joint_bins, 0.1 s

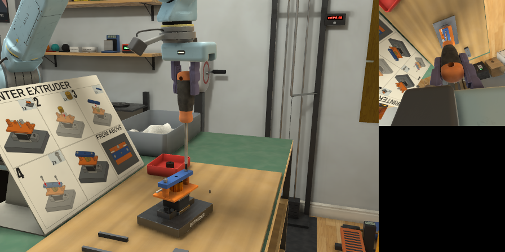R joints 26 43 15 64 -33 86 -109, 657 -186 273, 3 4 -100, 95 -32 1, 31. Torso joints 578. Base. Camera 907 -843 361, -32 92 -23, 94 33 0

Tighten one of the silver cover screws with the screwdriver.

125 126 122 131 134 123 157 1 128 128 128 128
